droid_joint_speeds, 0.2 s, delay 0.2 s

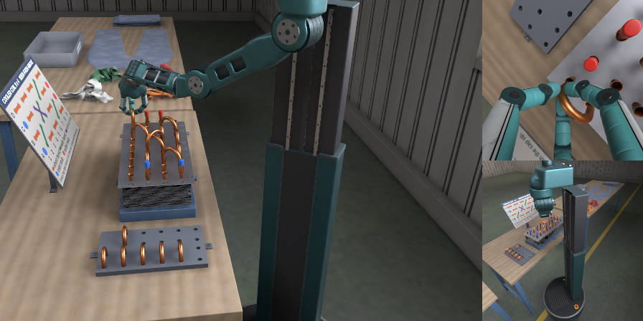R joints 98 50 43 -47 -47 -125, -107 -647 191, -28 -26 -92, 65 66 -38, 7, tips 0 -12 152, 9 5 152, -11 6 152. Torso joints 821. Base. Camera 1291 360 869, -82 -34 -46, -40 92 3

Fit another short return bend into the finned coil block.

[0.00, 0.06, -0.33, -0.21, 0.17, 0.29, 1.00, 0.000, 0.005, -0.003, 0.005, -0.003, 0.002, 0.000, 0.000, 0.000, 0.000, 0.000, 0.000, 0.00]
